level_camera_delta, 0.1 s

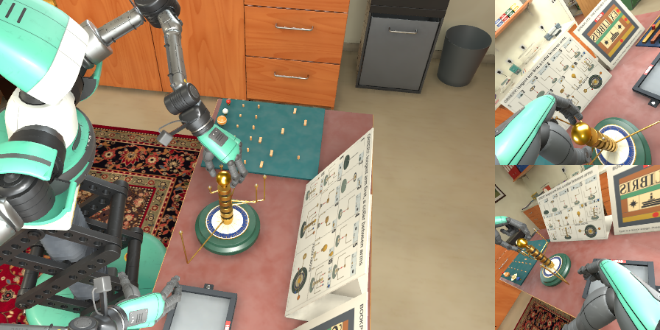R -233 945 519, -15 48 87, 96 27 1, 96, tips 15 -12 123, 21 106 124, 4 106 125, -13 107 122, -28 104 102. L -76 898 769, 0 100 0, -87 1 49, 45, tips 16 -17 124, 24 -76 125, 7 -76 125, -10 -40 64, -22 -40 58. Base. Camera 1869, -2 74 67, 100 2 0

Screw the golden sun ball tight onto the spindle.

R500501500t500500500i500500500r500500500 L500500500501448499494t499495500i500505500m500505500r500500502l501501502 B500500500
